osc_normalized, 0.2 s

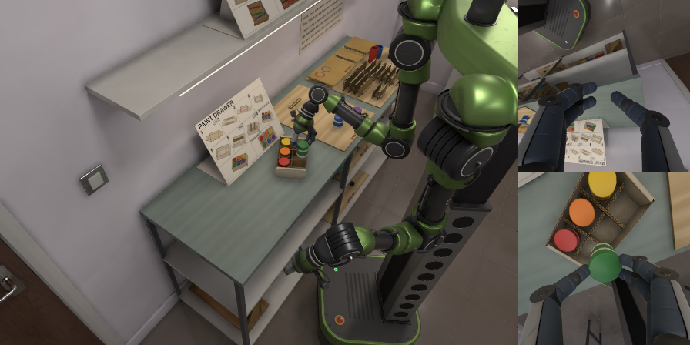R 377 -298 1008, -5 -4 -100, -77 -63 6, 38, tips 0 -27 145, 12 29 147, -12 28 147. L 395 301 1076, 15 -35 -92, 86 50 -5, 20, tips 0 19 145, 12 -18 147, -12 -18 147. Base. Camera 458 840 2062, 6 -67 -74, -100 -7 -2

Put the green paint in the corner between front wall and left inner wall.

[0.028, 0.090, -0.043, -0.003, -0.002, 0.041, 0.63, 0.000, 0.000, 0.000, 0.000, 0.000, 0.000, 0.000, 0.000, 0.000, 0.000, 0.000, 0.000, 0.000, 0.000, 0.000, 0.68, 0.000, 0.000, 0.000, 0.000, 0.000, 0.000, 0.000, 0.000, 0.000, 0.000, 0.000, 0.000]
